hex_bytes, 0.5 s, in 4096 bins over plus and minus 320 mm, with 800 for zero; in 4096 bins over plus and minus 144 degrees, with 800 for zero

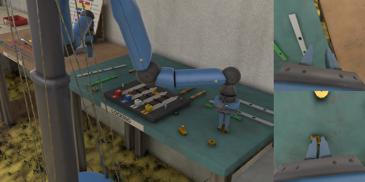R 362 743 1176, -1 100 0, -94 -1 35, 12. L -279 679 1859, 0 100 0, -20 0 98, 37. Base. Camera 769, 0 44 90, 100 0 0

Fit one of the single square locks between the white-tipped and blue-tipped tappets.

7FF7FF7A5800800800FFB8008008008008008009B3800800800
